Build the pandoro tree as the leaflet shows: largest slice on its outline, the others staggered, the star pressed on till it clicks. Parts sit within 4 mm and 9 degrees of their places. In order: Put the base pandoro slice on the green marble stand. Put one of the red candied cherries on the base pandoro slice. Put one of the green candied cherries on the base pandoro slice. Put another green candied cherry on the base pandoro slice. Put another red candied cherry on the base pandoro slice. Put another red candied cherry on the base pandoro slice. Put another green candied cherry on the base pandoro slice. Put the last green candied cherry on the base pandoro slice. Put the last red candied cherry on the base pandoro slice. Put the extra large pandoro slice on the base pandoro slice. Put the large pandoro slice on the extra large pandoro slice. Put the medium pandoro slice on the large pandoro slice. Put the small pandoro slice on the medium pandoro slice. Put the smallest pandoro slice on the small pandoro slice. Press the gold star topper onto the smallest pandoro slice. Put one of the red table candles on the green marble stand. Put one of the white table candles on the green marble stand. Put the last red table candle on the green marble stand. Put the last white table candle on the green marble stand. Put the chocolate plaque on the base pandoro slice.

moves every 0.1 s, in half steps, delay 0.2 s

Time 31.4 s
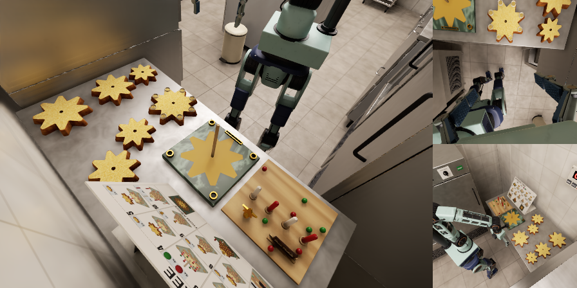C555 R506586432500600500408500540138e578474461

hold
R494508495
R487522488
R476540475496500502500
R465558465492498503500
R454572458489498506500
R449578455485498508500
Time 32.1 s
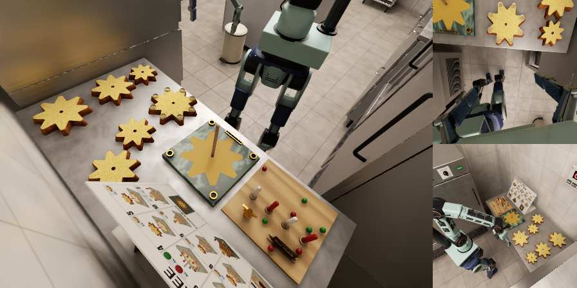C555 R501594427500600498408501540138e572475445

R450578457481498509500
R450580457479498511500
R450578454479498511500
R450578454481496509500
R451576455481496509500
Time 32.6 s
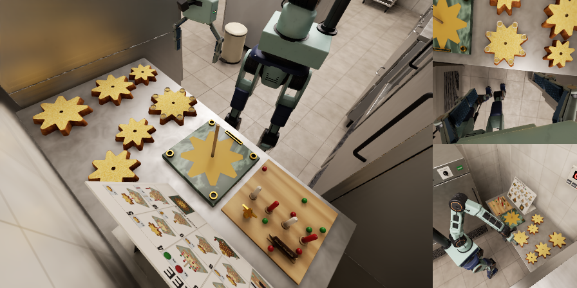C555 R489614416494598484407501538138e558483430

R453572457481498509500
R460564463485500508500
R469554472492500506500
R479542478
R491528489496500502500
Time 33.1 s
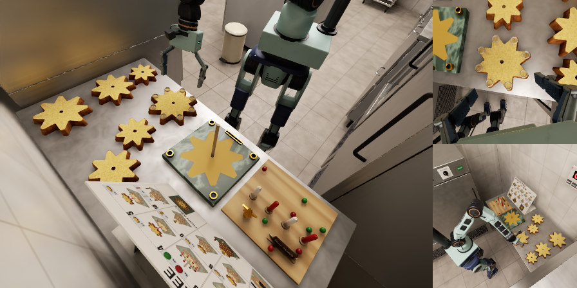C555 R476636405489595469407500536138e534497426

R496516496
hold
hold
hold
hold
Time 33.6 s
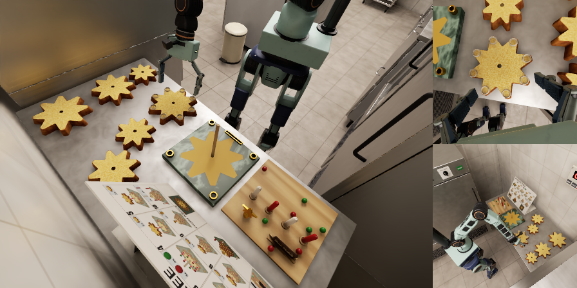C555 R475640403488594468407500536138e530500426

R501514493e497508489
R502528486
R501536482
R498538485
R497536489
R497530489
